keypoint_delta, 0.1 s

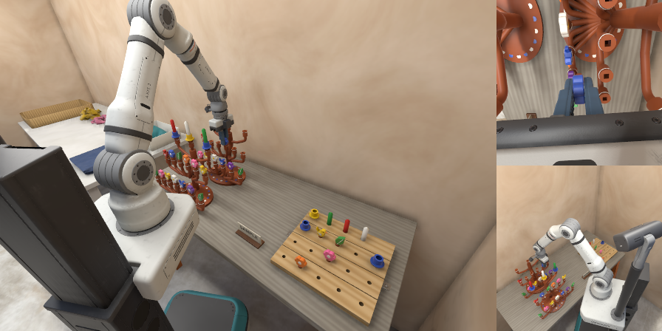R -145 447 942, 1 100 0, 62 -1 78, 12. Base. Camera 667, -4 53 85, 100 8 0

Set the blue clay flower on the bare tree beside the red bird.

R470489543507500511491500492 B500500500
